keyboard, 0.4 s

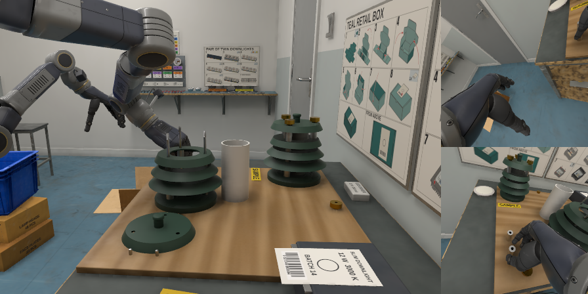R -114 275 935, 21 91 35, 86 -1 -51, 15, tips 15 26 124, 15 68 125, 6 43 74, -10 41 66, -21 39 59. L -384 202 1082, 0 100 0, -79 0 -62, 96, tips 15 12 123, 21 -106 124, 4 -106 125, -13 -107 122, -28 -104 102. Base. Camera 321, 0 25 97, 100 0 0

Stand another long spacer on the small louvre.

R> f1 x7 thumb 0 5 0 index 0 -5 0
